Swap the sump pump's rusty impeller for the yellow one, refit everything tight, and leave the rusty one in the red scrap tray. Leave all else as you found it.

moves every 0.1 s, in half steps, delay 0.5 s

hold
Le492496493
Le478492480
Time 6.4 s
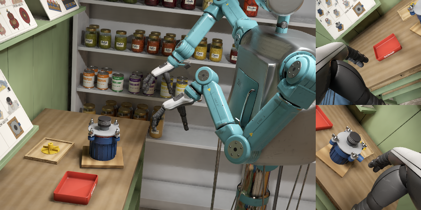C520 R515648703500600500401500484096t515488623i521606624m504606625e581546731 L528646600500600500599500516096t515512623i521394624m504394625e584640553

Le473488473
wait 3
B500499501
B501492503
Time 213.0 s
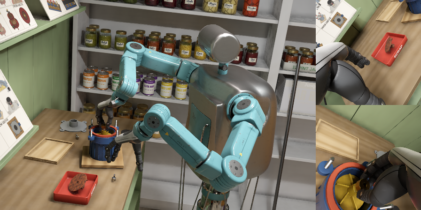C520 R461681671500600499436501577016t514530624i523562626m505560624e484611718 L491664560500600500590500456095t515509624i521402626m504397626e571654537

hold
Rt503515496i499490497m500495498
R497500499500496500500t501503500i500498500m500499500
Rt500499500i500501500m500501500
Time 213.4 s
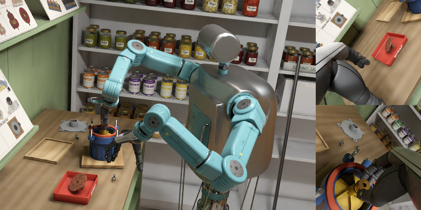C520 R461680671500600500486500599016t515531624i523563626m506561625e485608709 L491664559500600500590500456095t515509624i521402626m504397626e571654537

R496500497500488500500t500499500i499502500m500502500
R496500497500450500500t500498499i499502499m500502499
R497500499500410500500t500498500i500502500m500502500e506470542
R500500500501392502500t500496500i500505500m500504500
R500500500501388502500i500504500m500504500
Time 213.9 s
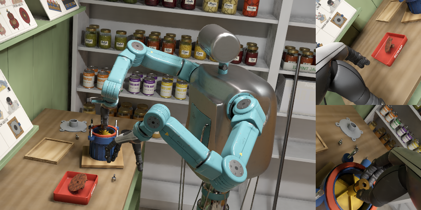C520 R461680671500600500486500599018t515529625i524563626m506561625e485608709 L491664559500600500590500456095t515509624i521402626m504397626e571654537

R500500500500386500500t501498500i500502499e510484587
R501500502499386498500
R501500502499388498500
R501500502500388500500i500499500e521528617
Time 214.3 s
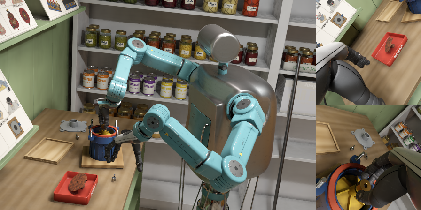C520 R460680670500600500445500583023t515527624i523566626m506565625e486604716 L491664559500600501590500456095t515509624i521402626m504397626e571654537

R501500502500390500500
R499500503500394500500
R496500502497408499500
R498500501497426499500e517498529
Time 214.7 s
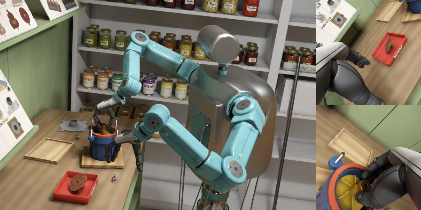C520 R461681670500600500403500525029t515525624i523569625m506569625e488602731 L491664559500600501590500456095t515509624i521402626m504397626e571655537

R497500499499434498500
R496500500500436500500e501516511
R496500502500436500500
R499502503500434500500
